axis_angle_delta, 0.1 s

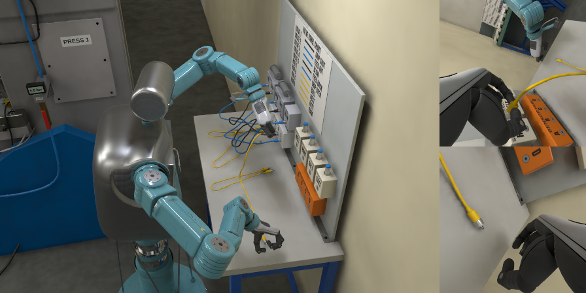R 440 -294 39, 5 -38 -92, 99 13 0, 13, tips 17 28 106, 17 67 108, 6 44 75. L 507 21 321, 44 0 -90, 0 100 0, 2, tips 18 -35 106, 20 -58 108, 7 -46 62. Base. Camera 158 -1216 1245, 10 79 -61, 99 -14 -2

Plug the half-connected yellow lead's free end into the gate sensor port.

right position: 0.1 2.3 1.1; rotation: -0.98 -0.18 0.06 4.2; gripper: 1.2; thumb: -0.1 0.0 0.0; index: 0.0 0.0 0.0; middle: 0.0 0.0 0.0
left position: 0.0 0.0 0.0; gripper: 0.0; thumb: 0.1 -0.8 -0.4; index: 0.1 0.8 -0.4; middle: 0.0 0.0 0.0
base: 0.0 0.0 0.0
